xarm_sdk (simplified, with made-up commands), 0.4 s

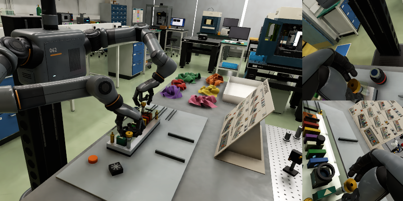R 540 -107 109, 0 -2 -100, 72 70 -1, 35, tips 17 21 123, 26 73 125, 6 73 125, -13 40 66. L 453 168 108, 0 1 -100, 71 70 0, 35, tips 17 -21 123, 26 -72 124, 6 -72 124, -13 -40 67. Base. Camera 888 -691 545, -38 83 -40, 89 44 7
right.set_servo_cartesian([539.8, -107.1, 109.3, -179.2, 0.6, 134.3])
right.set_gripper_position(313)
right.move_thumb(16.8, 21.1, 123.2)
right.move_index(25.9, 72.8, 124.7)
right.move_middle(5.6, 73.0, 124.8)
right.move_ring(-13.1, 40.3, 66.5)
left.set_servo_cartesian([453.0, 168.5, 108.2, 179.8, -0.3, 134.7])
left.set_gripper_position(312)
left.move_thumb(16.8, -20.6, 123.4)
left.move_index(25.9, -72.4, 124.1)
left.move_middle(5.6, -72.3, 124.2)
left.move_ring(-13.1, -40.3, 66.8)
base.move(0.0, 0.0, 0.0)

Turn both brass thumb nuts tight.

right.set_servo_cartesian([541.1, -107.6, 110.2, -179.7, 0.1, 180.5])
right.set_gripper_position(290)
right.move_thumb(16.8, 23.1, 123.3)
right.move_index(25.9, 70.8, 124.7)
right.move_middle(5.6, 70.0, 124.8)
right.move_ring(-13.3, 40.7, 66.4)
left.set_servo_cartesian([452.8, 168.6, 108.8, 179.6, 0.0, 180.3])
left.set_gripper_position(299)
left.move_thumb(16.8, -22.6, 123.4)
left.move_index(26.2, -72.4, 124.1)
left.move_middle(5.6, -71.3, 124.2)
left.move_ring(-13.3, -40.3, 67.0)
